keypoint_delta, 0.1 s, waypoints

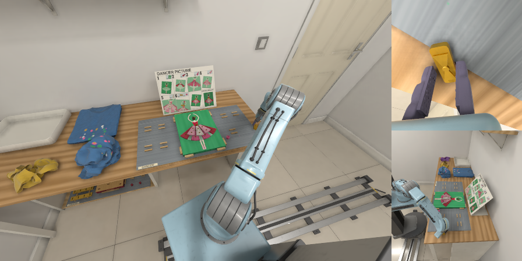R 396 635 650, -24 97 -6, -88 -19 44, 28. Base. Camera 665, 0 73 68, 100 0 0

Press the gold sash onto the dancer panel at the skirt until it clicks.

R498506500500499498500499498 B500500500
